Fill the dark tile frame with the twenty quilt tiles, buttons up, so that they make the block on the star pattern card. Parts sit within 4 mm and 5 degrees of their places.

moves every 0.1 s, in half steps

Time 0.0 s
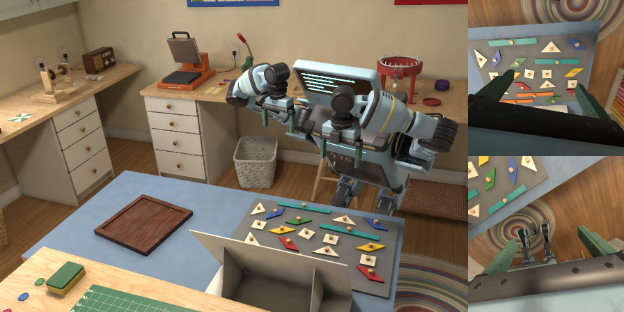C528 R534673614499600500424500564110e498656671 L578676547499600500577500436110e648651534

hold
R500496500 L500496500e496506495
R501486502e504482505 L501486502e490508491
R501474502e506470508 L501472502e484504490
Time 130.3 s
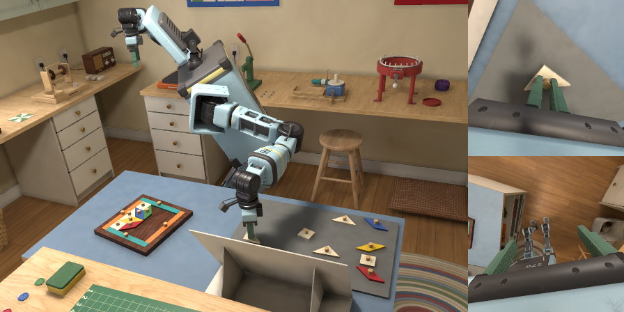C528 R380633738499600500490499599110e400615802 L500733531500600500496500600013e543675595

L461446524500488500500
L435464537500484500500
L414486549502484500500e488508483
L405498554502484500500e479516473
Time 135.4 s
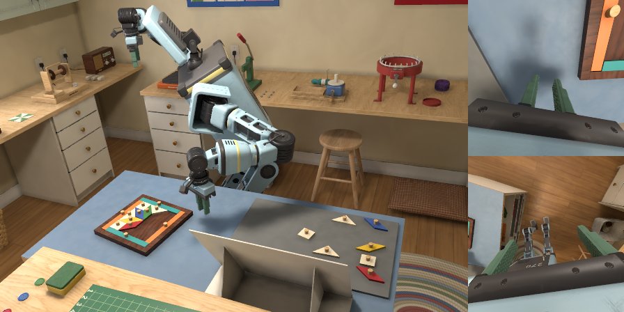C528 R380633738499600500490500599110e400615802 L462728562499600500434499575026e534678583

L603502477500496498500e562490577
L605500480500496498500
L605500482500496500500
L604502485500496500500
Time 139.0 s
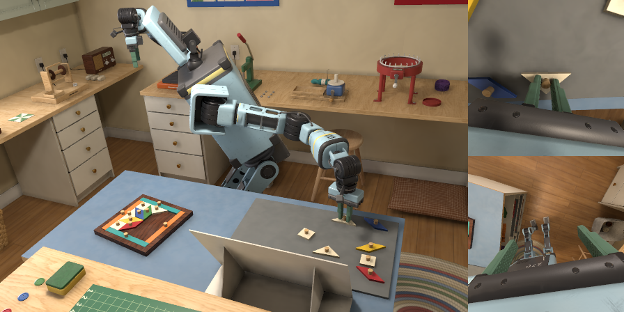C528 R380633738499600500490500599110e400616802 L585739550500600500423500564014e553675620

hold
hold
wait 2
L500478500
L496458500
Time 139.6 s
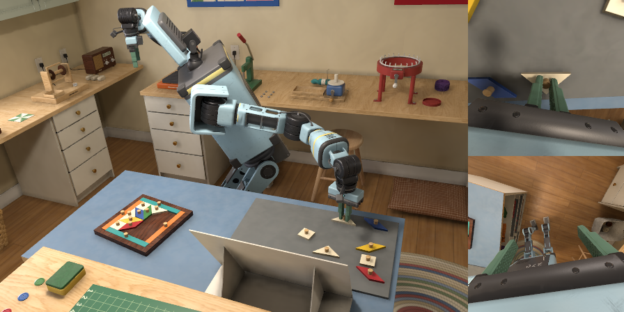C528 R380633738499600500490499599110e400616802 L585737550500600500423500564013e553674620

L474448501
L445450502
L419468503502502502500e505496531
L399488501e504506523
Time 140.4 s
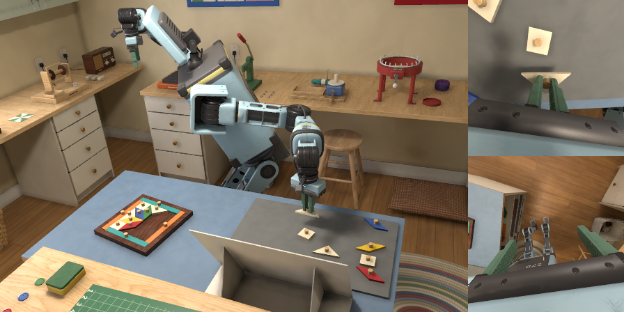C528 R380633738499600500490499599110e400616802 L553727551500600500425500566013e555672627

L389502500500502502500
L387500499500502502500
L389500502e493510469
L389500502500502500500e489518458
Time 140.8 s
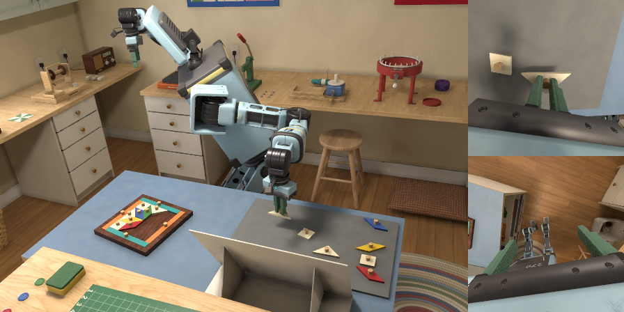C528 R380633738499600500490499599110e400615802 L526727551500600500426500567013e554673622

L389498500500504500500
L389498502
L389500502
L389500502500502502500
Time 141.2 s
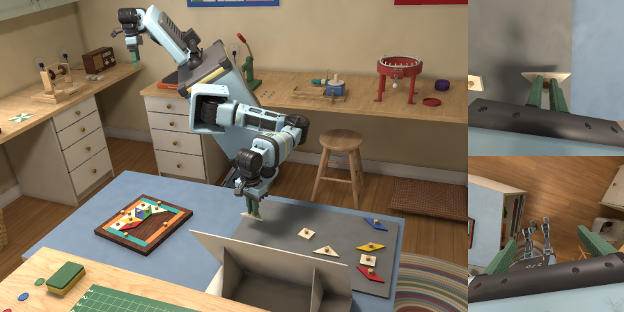C528 R380633738499600500490499599110e400615803 L501726551500600500427500568013e550676610

L389500502
L391498500502502500500
L389498500502502500500
L389498502500502502500
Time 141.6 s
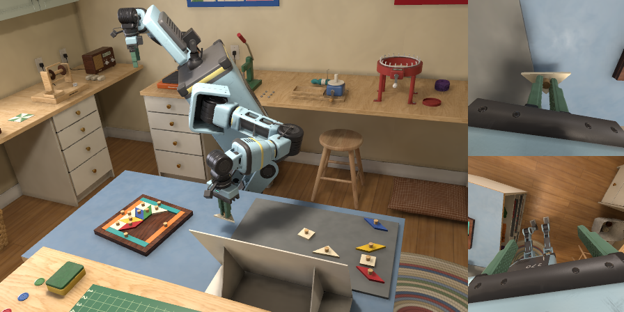C528 R380633738499600500490499599110e400615803 L477726551500600501428500569013e541677593

L389500502
L391498502500502500500
L391498500500502500500
L389498500500502502500
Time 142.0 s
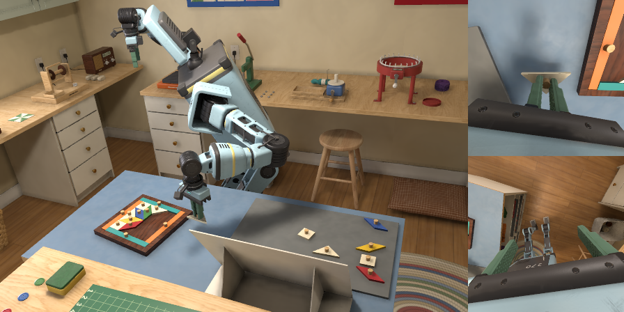C528 R380633738499600500490499599110e400615803 L452725551500600500429500570013e525677575

L389500502500502502500
L389500502500502500500
L391498500500502500500
L389498500500502502500
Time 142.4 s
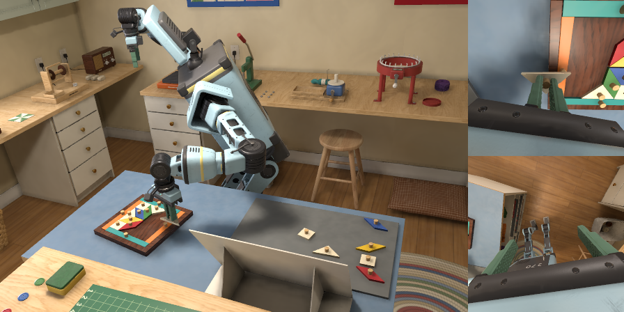C528 R380633738499600500490499599110e400615803 L428725551500600501430500571013e504673561

L389498502500502502500
L391498502
L393498502500504500500
L399502501
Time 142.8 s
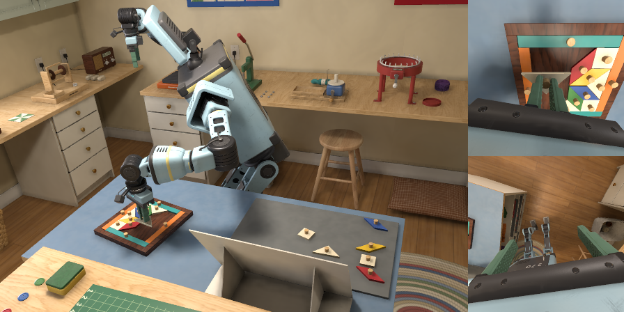C528 R380633738499600500490499599110e400615803 L404725552500600501431500572013e480663555

L419518501
L446536500e441484503
L476538499e469500505
L494532499e490506501
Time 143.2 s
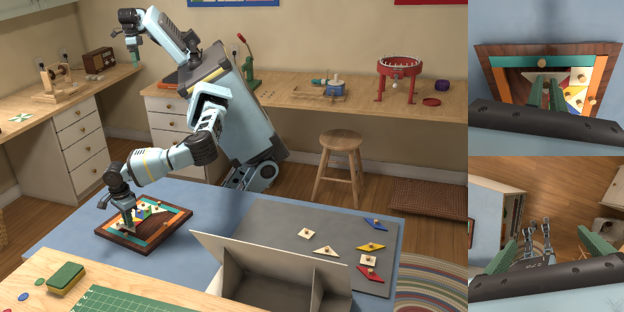C528 R380633738499600500490499599110e400616802 L391731552500600500431500573013e465658555

L500518500
hold
hold
hold
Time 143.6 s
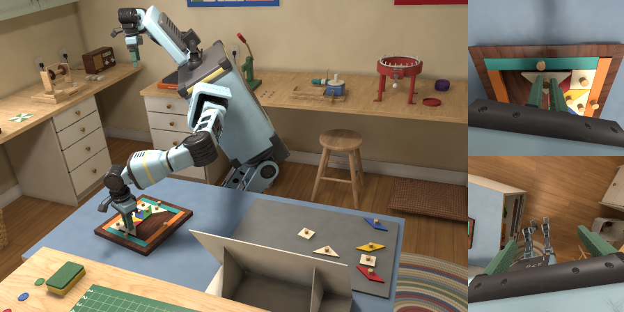C528 R380633738499600500490500599110e400616802 L391733552500600500431500573013e465659555

L500504500
L500506498
L500510498
L500512500
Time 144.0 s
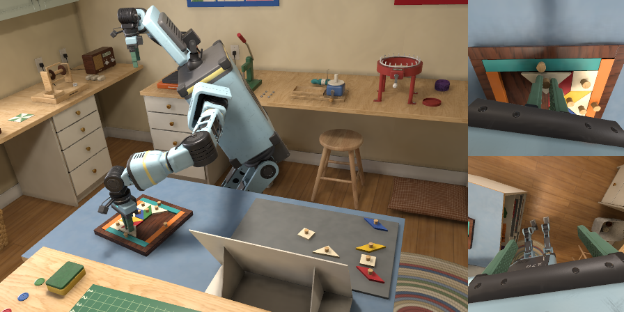C528 R380633738499600500490500599110e400616802 L391735552500600500431500573013e465659555

L496512502
L492508501
L494504501
L498502500500500500510
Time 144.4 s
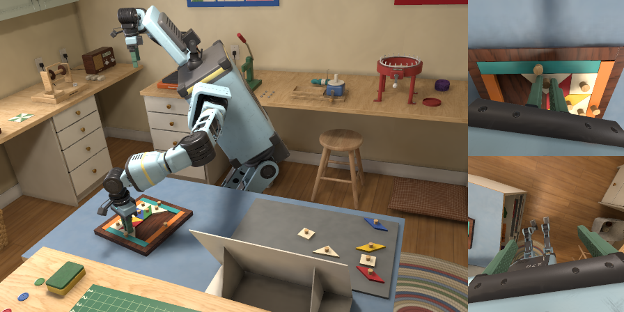C528 R380633738499600500490500599110e400616802 L389736552500600500431500573014e463659555

L500502500500500500508
L500500500
hold
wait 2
L500482500
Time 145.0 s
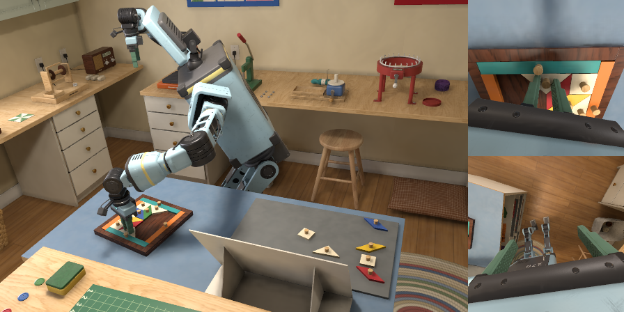C528 R380633738499600500490500599110e400616802 L389736552500600500431500573021e463659555

L506464499
L529460489500506502500
L557468478500512500505
L580482469500516500500
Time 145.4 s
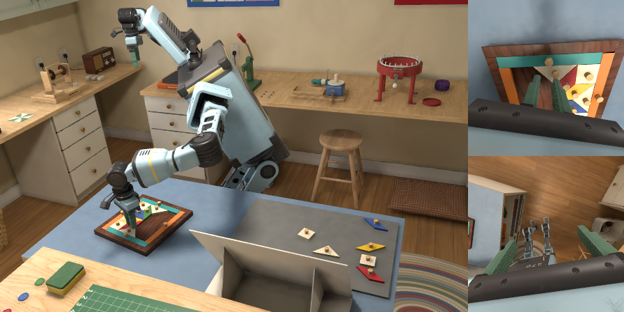C528 R380633738499600500490500599110e400616802 L396729549499600500435499576026e472660554

L590496466500518500500
L597502464500518500500e593532512
L597502465500518500500e590530520
L599502463500518498500e586532526
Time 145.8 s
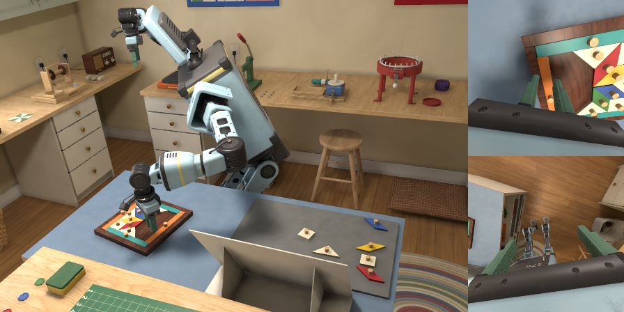C528 R380633738499600500490500599110e400615803 L417728542499600500446499584026e493668557

L597502463500518498500e579532529
L597502464500516498500e573520530
L599502463500516500500
L597500463500518500500
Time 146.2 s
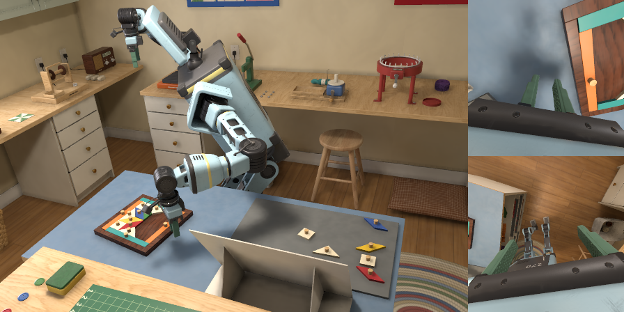C528 R380633738499600500490500599110e400615803 L438729534499600501457499590026e510674564

L597502463500518498500
L597502465500518498500
L597502464500518500500
L597502463498518500500
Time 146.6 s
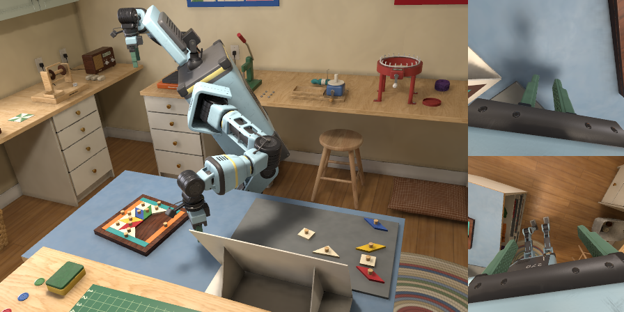C528 R380633738499600500490500599110e400615803 L457729527500600501469499595026e522676572

L597502463498518500500
L597502464500516500500
L599502465500516498500
L595500464500518498500
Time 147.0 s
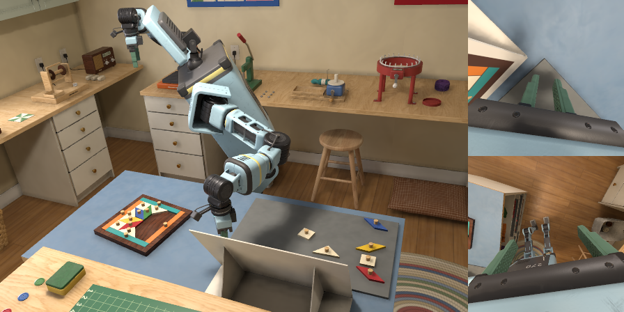C528 R380633738499600500490500599110e400615803 L482730518500600500483500599026e529676578

L595500464500518500500
L595502464500518500500
L590502466500516498500
L578500468498514500500
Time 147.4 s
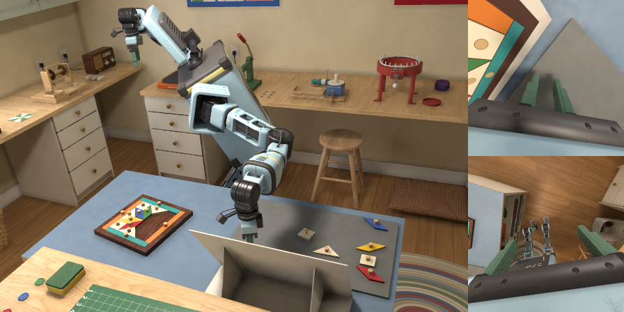C528 R380633738499600500490500599110e400615803 L502730510500600501496499600026e532673581

L563500475498512500500
L546502483500508498500
L529500489
L515500494498502500500
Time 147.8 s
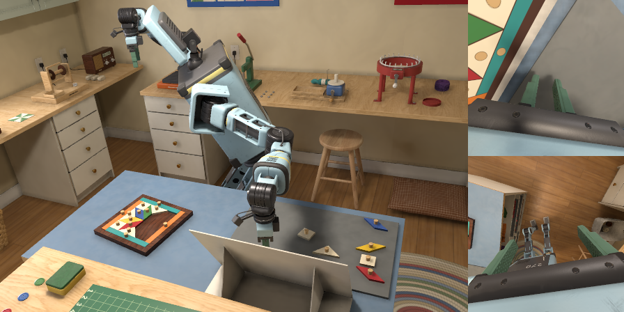C528 R380633738499600500490500599110e400615803 L513730506500600501502499600026e532672580

hold
L500500500500500500500
hold
hold
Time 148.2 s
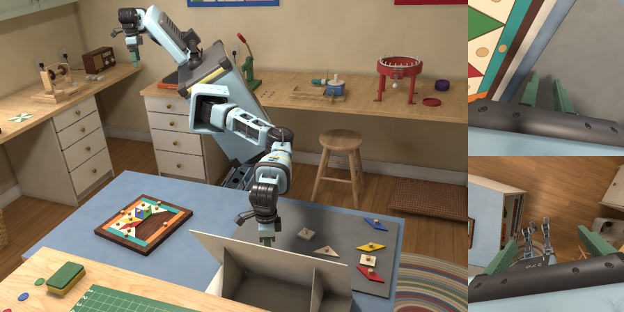C528 R380633738499600500490500599110e400615803 L514730506500600500503500600026e532672580

B499500500
B493504500
L500500500 B483511500
B471518500
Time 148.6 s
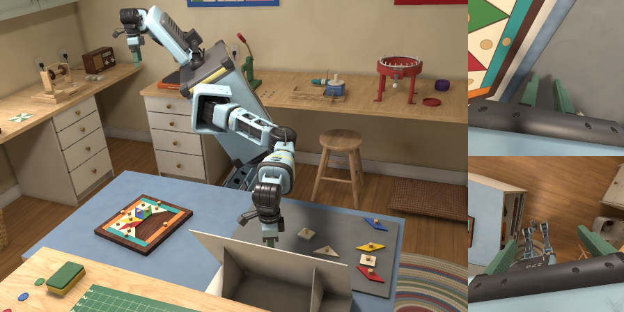C528 R382634737500600500490500599110e404615801 L516730504500600500503500600026e535672579

B460524500
B453528500
B450530500
B450530500
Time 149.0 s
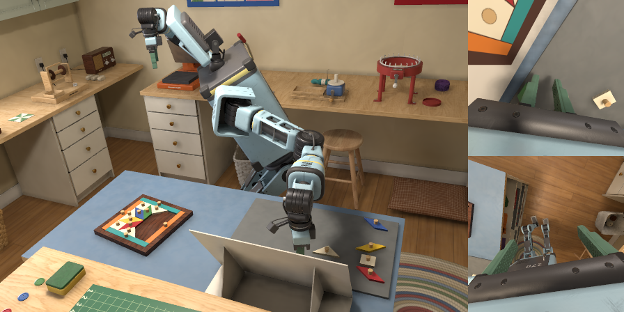C528 R407633726499600500490500599110e424615791 L541730493500600500503500600026e556672569

B454528500
B462523500
B472517500
B483510500
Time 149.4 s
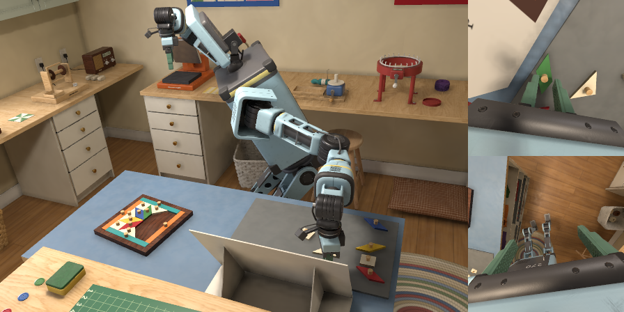C528 R425633717499600501490499599110e443615783 L558731485499600501503499600026e575672560

hold
hold
L496502504 B500500500
L500510502
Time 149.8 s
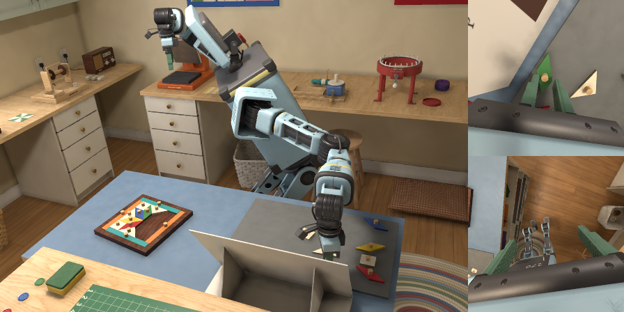C528 R424633718500600500490500599110e445615782 L558731485500600500503500600026e576672560

L504522500
L502528500
L498526500
L498524500
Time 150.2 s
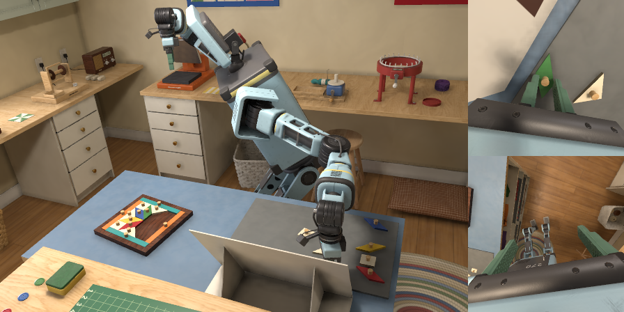C528 R424633718499600500490500599110e445615782 L558736485500600500503500600026e576674560

L500518500
L502510500
hold
hold
L500500500500500500474
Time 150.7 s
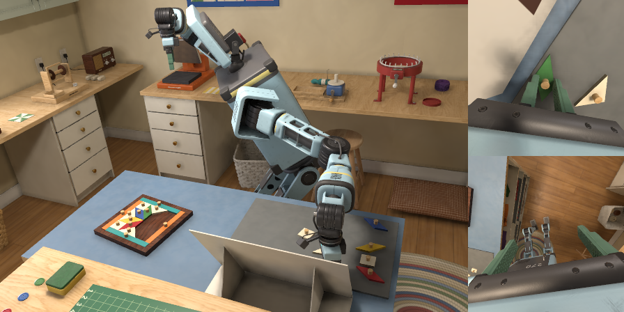C528 R425633718499600500490500599110e445615782 L558738485500600500503500600026e576675560

L500500500
hold
hold
hold
hold
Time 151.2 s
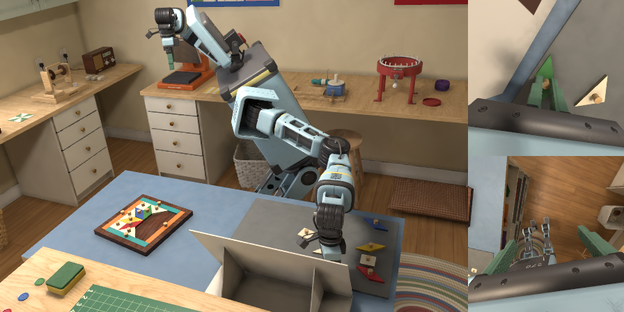C528 R425633717499600500490500599110e445615782 L558738485500600501503499600013e576675560

L500480500
L496460502500498500500
L481450512500490500500
L457448523500482500500
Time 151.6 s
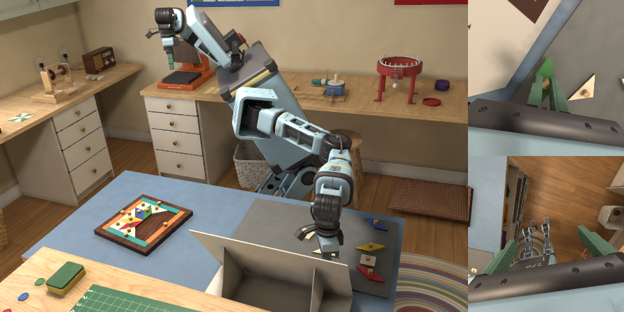C528 R425633717499600500490499599110e445615782 L555729487500600500497500600013e577672560

L432466535500478500500
L413488543500478500500e502510504
L406500548502476500500
L404500550502476502500
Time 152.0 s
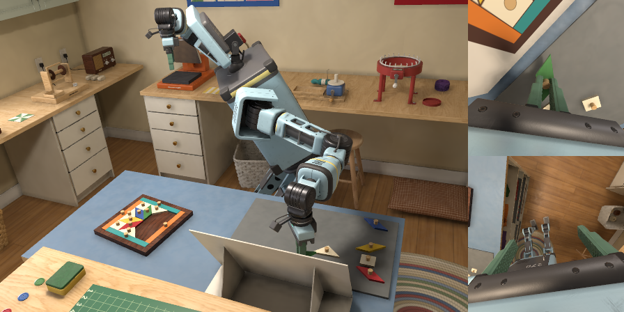C528 R425633717499600500490499599110e445616782 L536726496500600500480500598013e578673561

L404500550500476502500
L406500550500476500500
L404498548502476500500
L404498548502476502500
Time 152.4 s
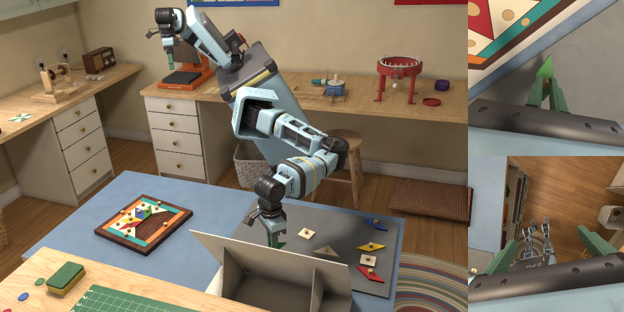C528 R425633718499600500490499599110e445616782 L515726507500600500462500593013e575674558

L404500548500474502500
L404500546500476500500
L404498546500476500500
L404498546500476500500
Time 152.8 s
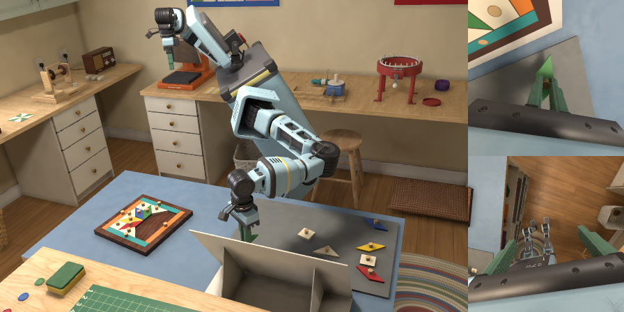C528 R425633717499600500490499599110e445616782 L494726517500600500446500584013e566675551

L402498545502476502500
L405500542502476502500
L403498541500476500500
L403498541500476500500
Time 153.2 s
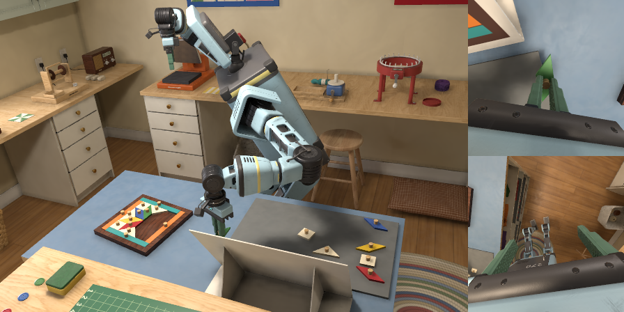C528 R425633717499600500490499599110e445616782 L472725527500600500431500573013e550673542

L401498541500474500500
L403500539500474500500
L401498541500476502500
L403498539500476502500
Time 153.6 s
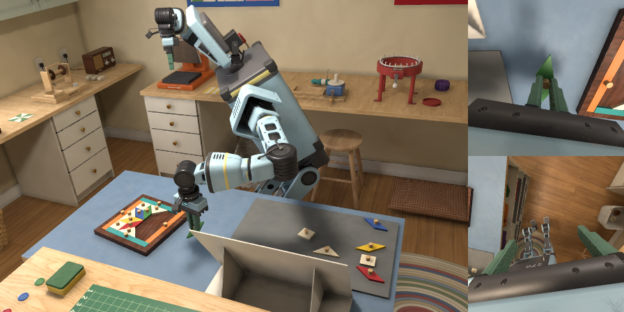C528 R425633717499600500490499599110e445616782 L450725536500600500419500558013e530666535

L401498539500476502500
L401498537500476502500
L399498537500476500500
Re500498500 L399500537500476500500e392470516
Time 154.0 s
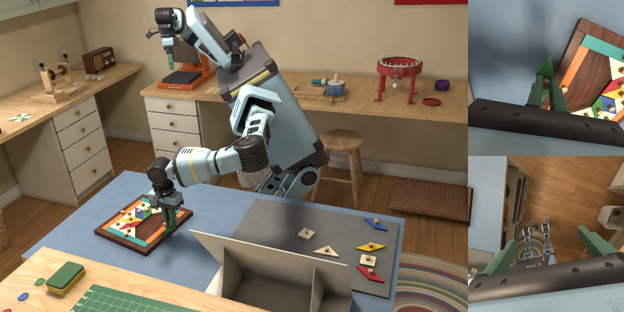C528 R425633717499600500490499599110e445616782 L428724544500600500409500542013e506656535

L399500537500476502500
L401500537500476502500
L403498535500478500500
L408502534500480500500
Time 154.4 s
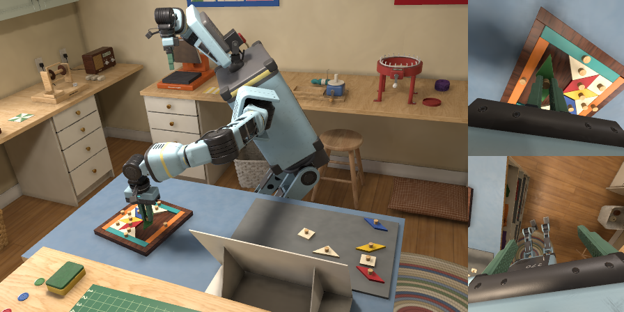C528 R425633717499600500490499599110e445615782 L406724552500600500403500526013e483651542

L429520526500482502500
L456536515500488502500
L481538506
L494532501
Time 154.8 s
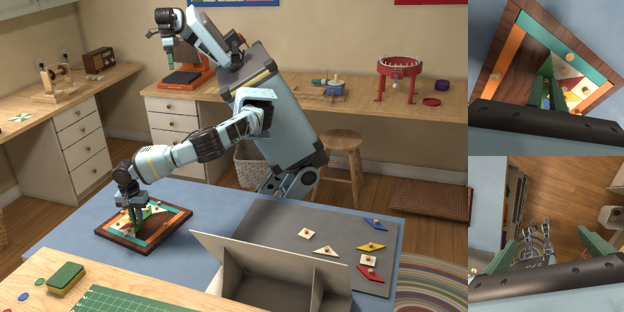C528 R425633717499600500490499599110e445615782 L398730555500600500402500518013e471653548

L500516500
L502506500
hold
hold
L502502498500498500500
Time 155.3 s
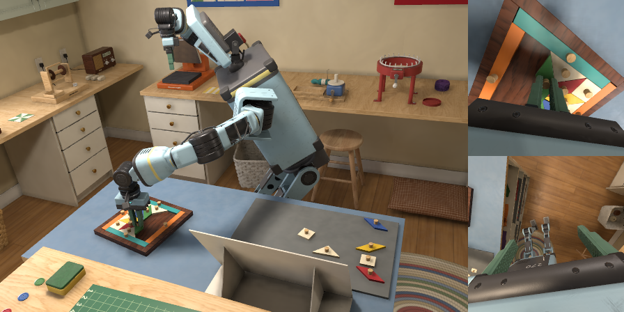C528 R425633717499600500490500599110e445615782 L398733556499600500402499518013e471654548

L502502496
L502504496
L502504498
L502508498
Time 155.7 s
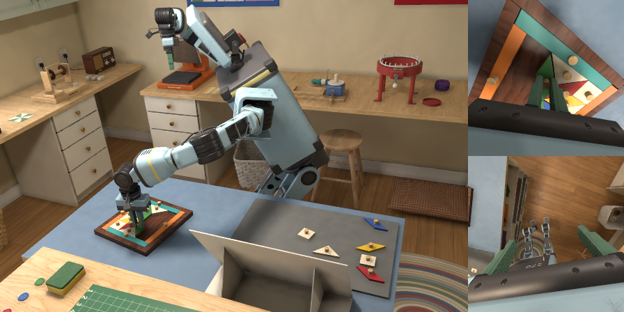C528 R425633717499600500490500599110e445615782 L398734555499600500402499518013e471654548

L500512500
L496510500e493496505
L494508499e487492509
Le491488507
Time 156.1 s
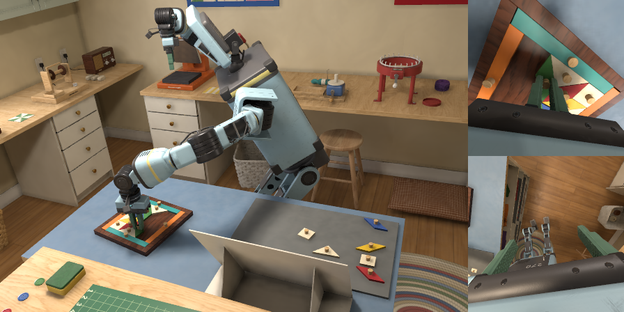C528 R425633718499600500490500599110e445615782 L398736555499600500402500518013e470653549

L500502500500500500510
L500500500500500500508
hold
L500500500
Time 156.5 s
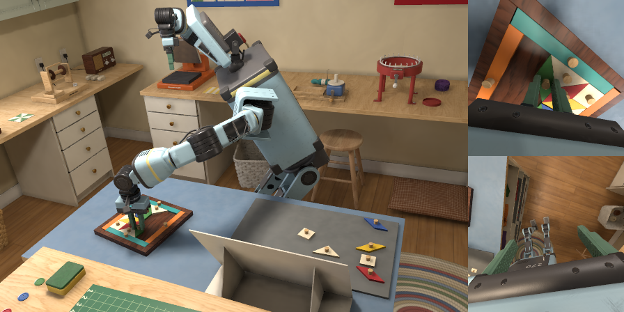C528 R425633717499600500490500599110e445615782 L398736555499600500402499518021e469652549

hold
hold
L500480500
L506462499
L531460489
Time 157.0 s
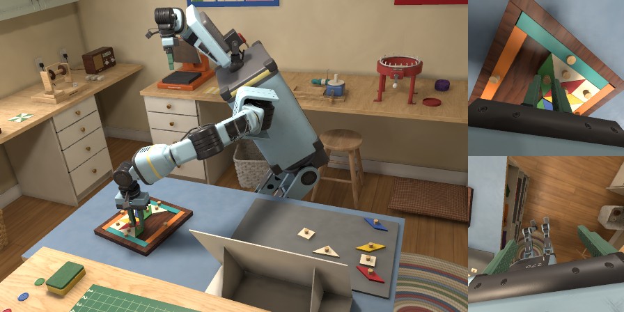C528 R425633718499600500490500599110e445615782 L399731554499600500402499518021e471650549

L559468478500500500505
L582482467
L595494464
L601500463e603522459
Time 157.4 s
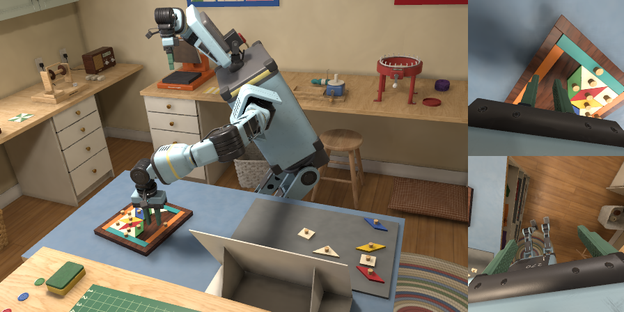C528 R425633717499600500490500599110e445615782 L418727547499600500402499518026e488649540

L599500463e606534466
L599502465500498498500
L599500465
L599502463
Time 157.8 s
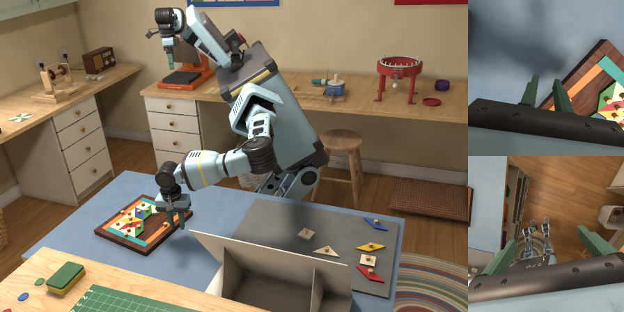C528 R425633717499600500490500599110e445615782 L440728539499600500401499517026e513657534

L599500463
L599500463
L599502463e602562523
L599502463498500500500e595554531
